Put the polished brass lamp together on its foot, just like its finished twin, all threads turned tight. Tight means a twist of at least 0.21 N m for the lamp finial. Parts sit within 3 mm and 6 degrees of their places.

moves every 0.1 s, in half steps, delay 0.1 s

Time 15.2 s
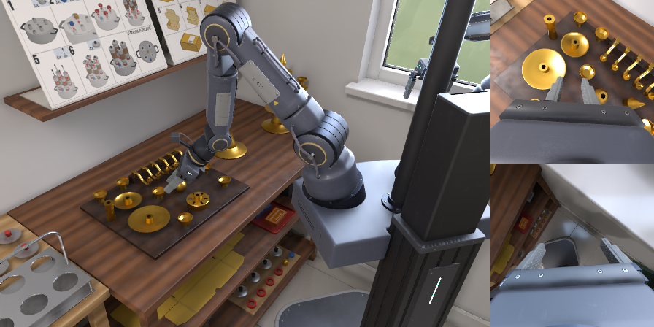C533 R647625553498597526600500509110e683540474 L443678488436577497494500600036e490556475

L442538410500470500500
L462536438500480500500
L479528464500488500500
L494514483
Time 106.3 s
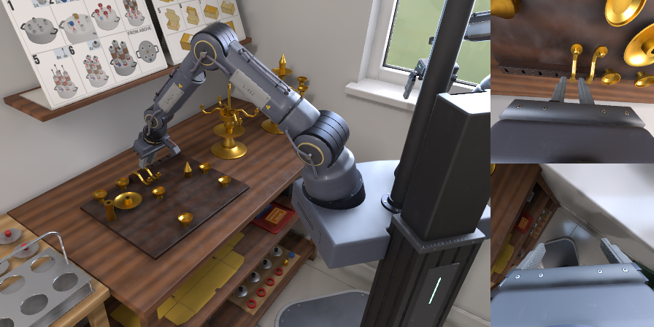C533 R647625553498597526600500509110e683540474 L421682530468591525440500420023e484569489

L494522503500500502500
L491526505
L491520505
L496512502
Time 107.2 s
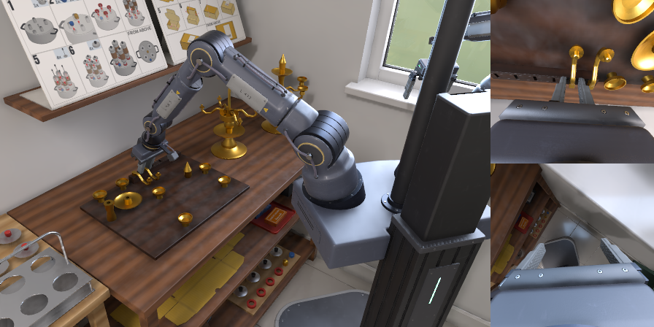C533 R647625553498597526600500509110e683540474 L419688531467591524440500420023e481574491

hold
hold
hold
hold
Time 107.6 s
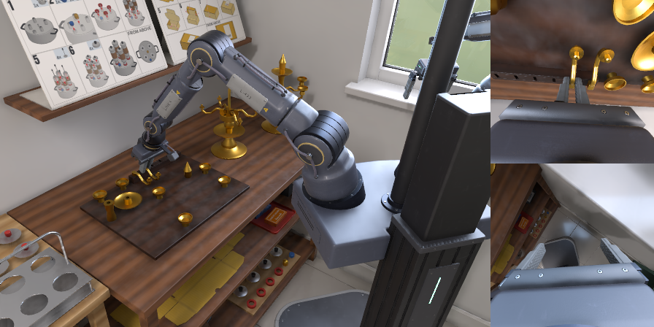C533 R647625553498597526600500509110e683540474 L419688531467591524440500420011e481574491

hold
L500482498
L502466498
L504458500
L512458503
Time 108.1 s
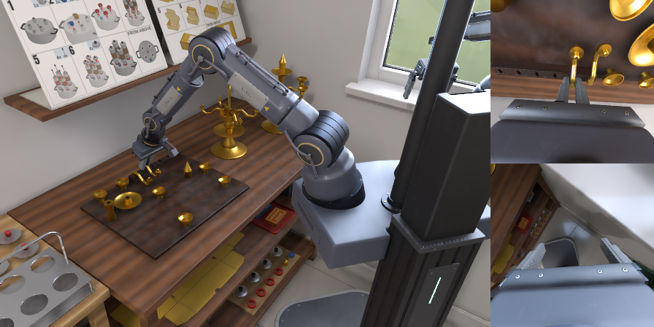C533 R647625553498597526600500509110e683541474 L419683531467591525440500420011e483570490

L533460513498500498500
L560460524
L581454534498494498500
L593448537498488498500
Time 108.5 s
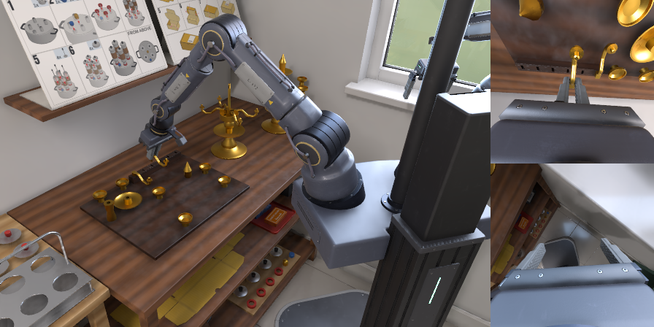C533 R647625553498597526600500509110e683540474 L430674536468592523441500419011e492561494

L599442540496480496500
L597442538496474496500
L597440540498466496500
L597440540498462498500
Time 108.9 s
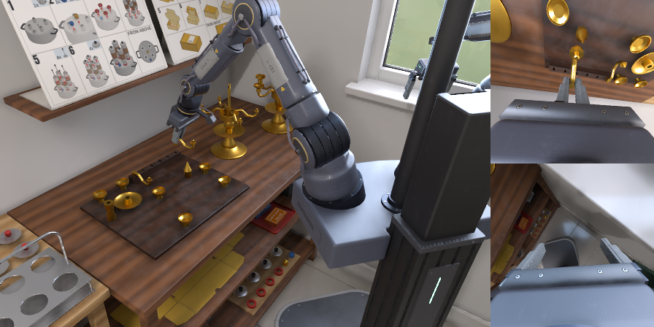C533 R647625554498597526600500509110e683540474 L451662545467593516457500410011e514550504

L595440539498460498500
L596440542498456498500
L592442545500452498500
L591444551500450498500
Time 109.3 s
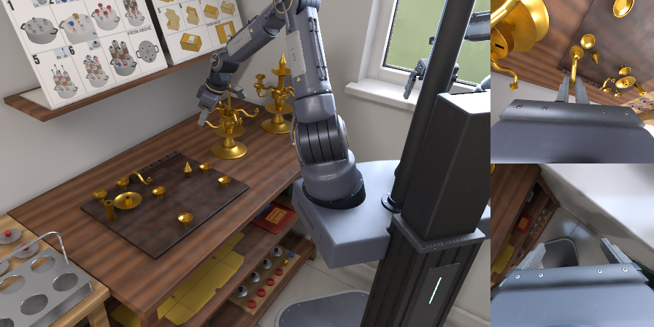C533 R647625554498597526600500509110e683541474 L469651553465594505484500401011e532546509

L591450555500450500500
L588456563500448502500
L581464572500444502500
L571476579500442504500
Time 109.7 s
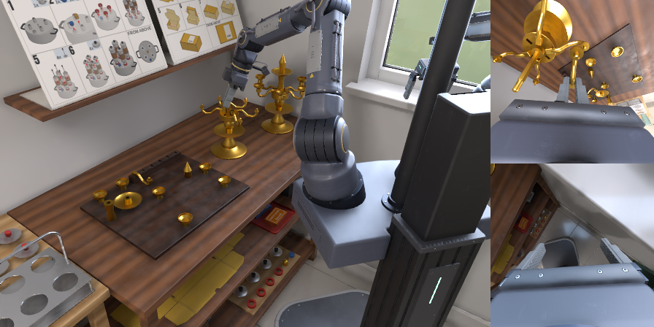C533 R647625554498597526600500509110e683541474 L488640566465593492523500403011e552549516

L553496579500440504500
L531516573498442502500
L504538565500442500500
L483552555502444498500
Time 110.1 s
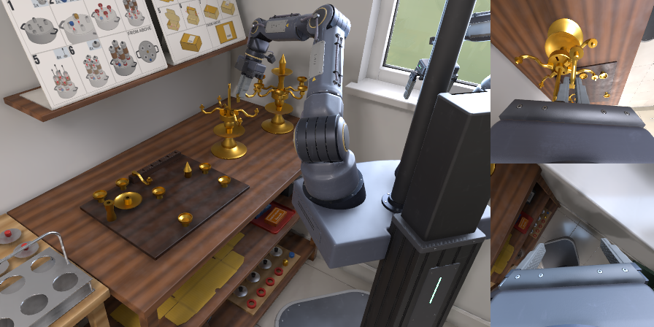C533 R648625554498597526600500509110e683541473 L498641583470592476562500421011e558565530

L475548534502458498500
L476534516502476498500
L487516505502490498500
L494504499502496500500
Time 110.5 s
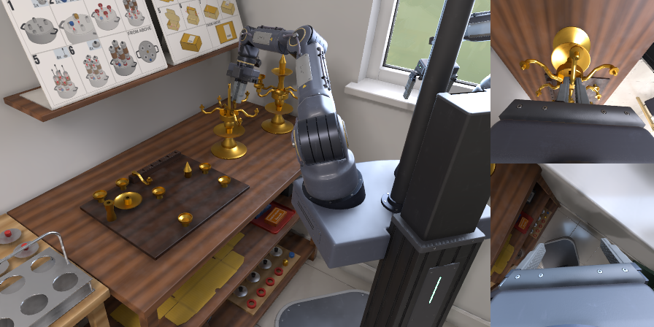C533 R647625554498597526600500509110e683541473 L494650590478593470580500441011e546583540

hold
hold
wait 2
L498498498
L496498498
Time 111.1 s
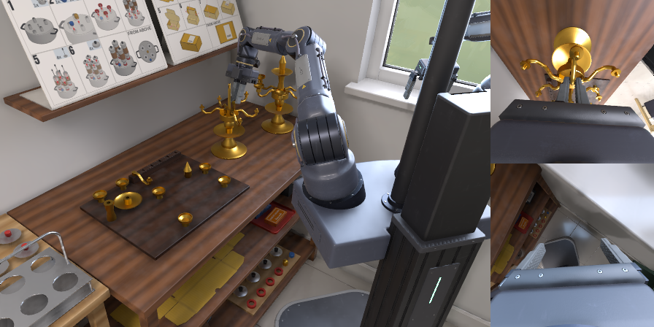C533 R647625554498597526600500509110e683541473 L494650590478593470581500441011e546583540

hold
hold
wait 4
L498506500500498498500
L498512500502494498500
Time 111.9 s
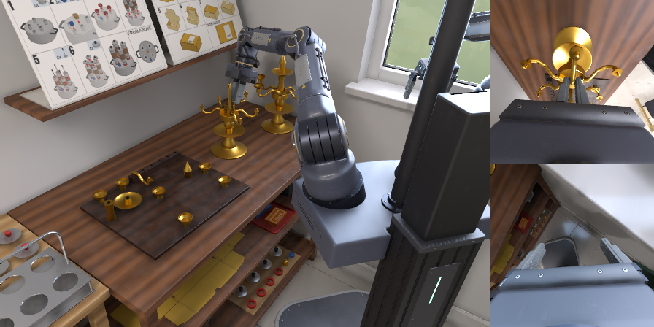C533 R647625554498597526600500509110e683541473 L493651590478593470581500441011e545583541

L498518500
L498518498
L500520496500502500500
L500518496500504500500
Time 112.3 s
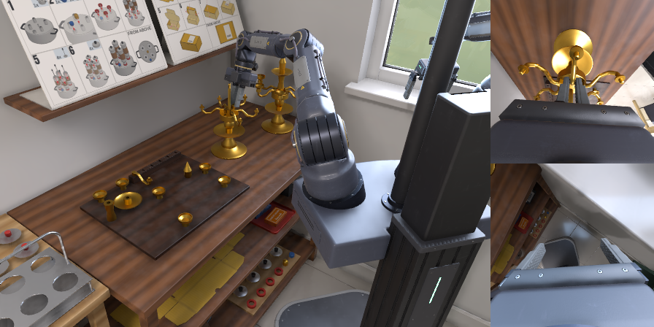C533 R647625554498597526600500509110e683541473 L493655590479593470582500443011e544585541

hold
hold
hold
L500500496500500500510
L500500496500500500507
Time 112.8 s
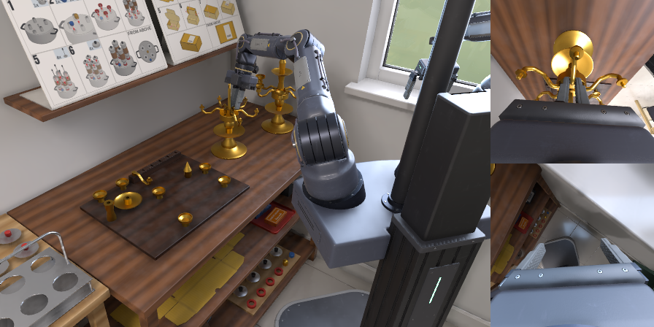C533 R647625554498597526600500509110e683541473 L493656590478593471581500442011e545585541

hold
hold
hold
hold
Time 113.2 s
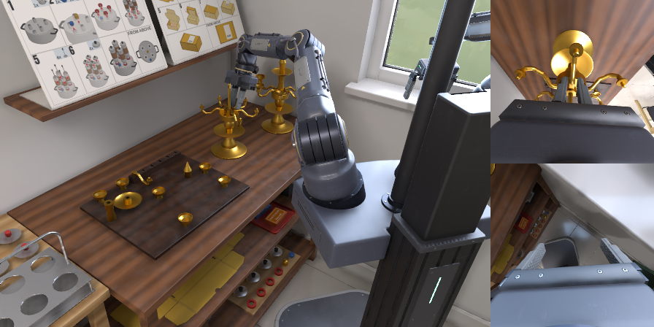C533 R647625554498597526600500509110e683541473 L493657590478593470581500442018e545585541

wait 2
L502486504
L505472507
L515466495
L524468478498504500500
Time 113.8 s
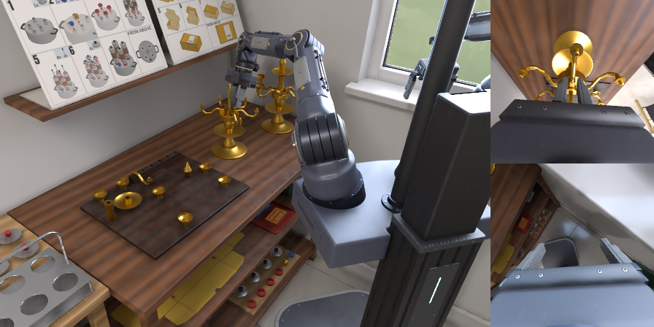C533 R647625554498597526600500509110e683541473 L494654591478593470581500442018e545585541

L537468449500510500500
L542468422500518500500e579416451
L534470399500528500500e579408435
L515478389498536500505
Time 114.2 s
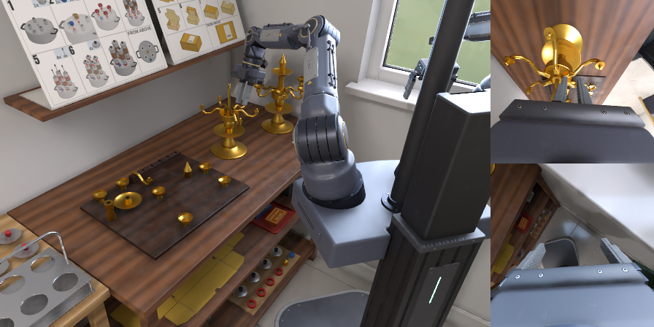C533 R647625554498597526600500509110e683541473 L501647581476593472577500436018e556571534

L489488384498542502500
L467498388498546502500
L448508394498550500500
L433514401498552500500
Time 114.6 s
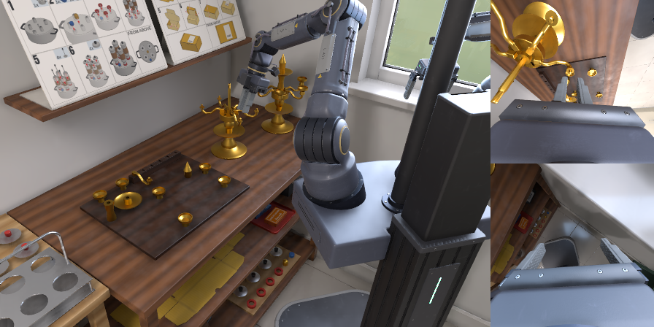C533 R648625554498597526600500509110e683541473 L499645558468593480554500416023e564553518

L425518408500552502500
L418522412500552502500
L417524424500550502500
L411528427500548502500
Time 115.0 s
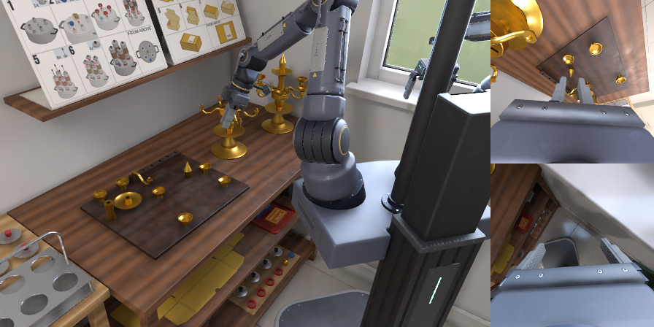C533 R647625554498597526600500509110e683541474 L484649538463592493518500402023e552543506

L406532435500548502500
L407534445500546502500
L412536455502540502500e391512459
L415534464502534502500e403522466
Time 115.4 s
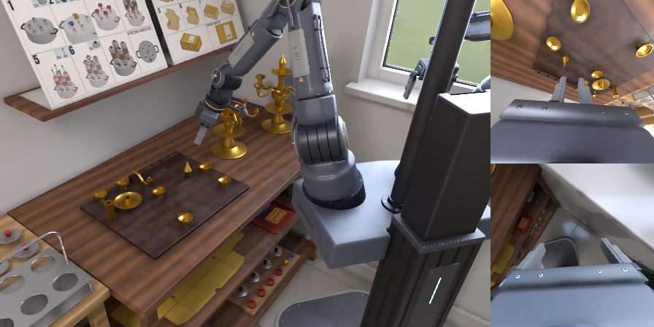C533 R647625553498597526600500509110e683541473 L462657523462592508478500402023e523541494

L415536470500532502500e405530469
L414540477500530500500e406538471
L411544483500526500500e408546471
L404550493500526502500e404560473
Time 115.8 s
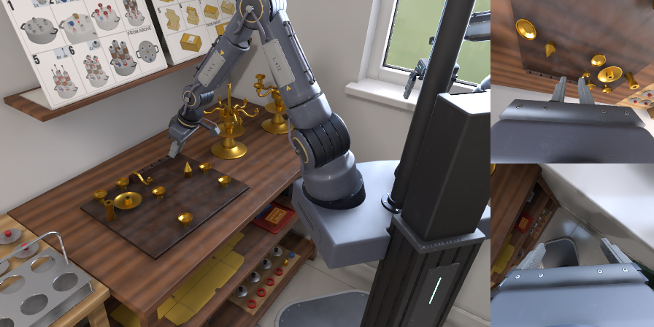C533 R647625553498597526600500509110e683541473 L446664519464592516459500409023e508546489

L401554502500524502500e406570475
L404556513502520500500e415578486
L414552518502516500500e430576495
L442538516500510500500
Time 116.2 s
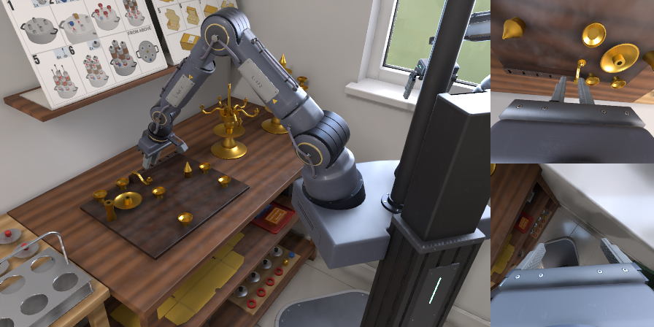C533 R647625553498597526600500509110e683541473 L425676519467592523444500417023e488561485

L465524511500506500500
L485510505
hold
hold
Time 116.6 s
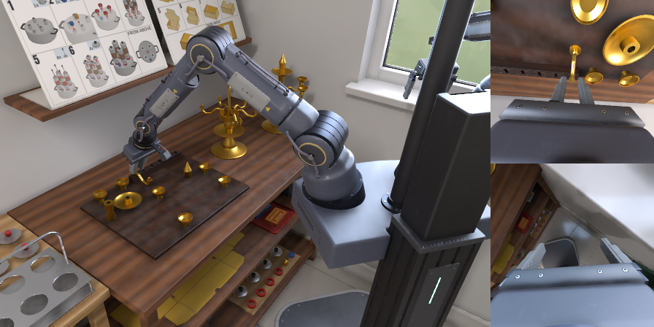C533 R647625553498597526600500509110e683540474 L415682522468592524440501420023e481570485

hold
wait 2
L504498500
hold
hold
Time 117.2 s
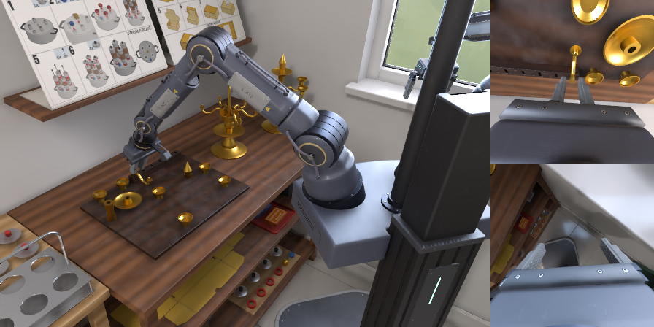C533 R647625553498597526600500509110e683540474 L416682522468592524440501420023e482570485

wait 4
L496508502500500502500
L491520505500498502500
L489526507
L491522505
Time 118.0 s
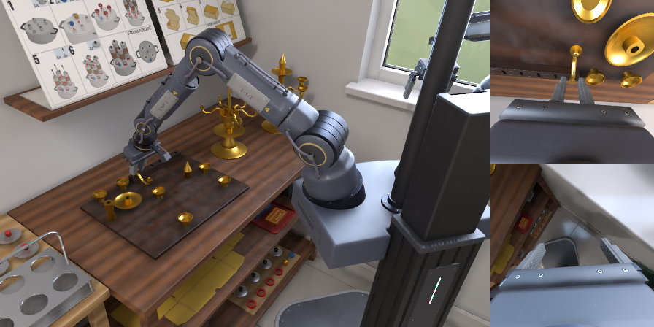C533 R647625553498597526600500509110e683540474 L414685523467591524440500420023e480573487

L496512502
hold
hold
L502498498500500502477
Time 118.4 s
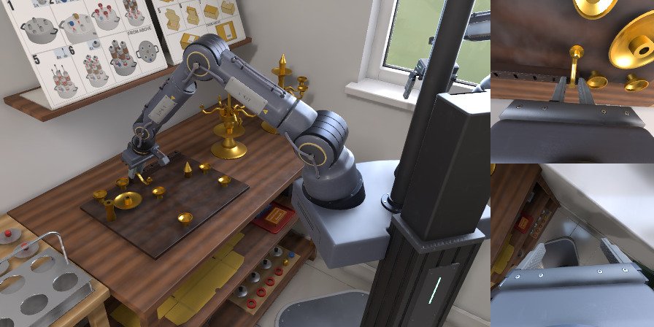C533 R647625553498597526600500509110e683540474 L413688524467591524441500420023e479575488

hold
L502498498500500500500
hold
hold
